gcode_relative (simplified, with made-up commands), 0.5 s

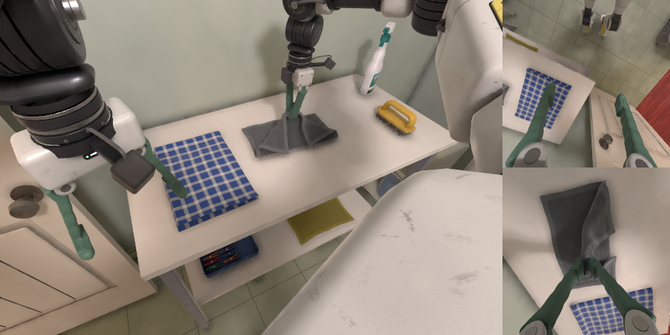R 583 -601 952, 0 1 -100, -92 40 1, 4. L 430 -56 1118, 0 0 -100, 0 100 0, 124. Camera 184 -54 1418, 49 -46 -74, -68 -73 0

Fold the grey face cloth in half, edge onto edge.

T1 G91 G1 X36.2 Y-15.8 Z-58.8 A0.1 B0.1 C0.5 S3.5
T2 G91 G1 X0.1 Y0.0 Z0.0
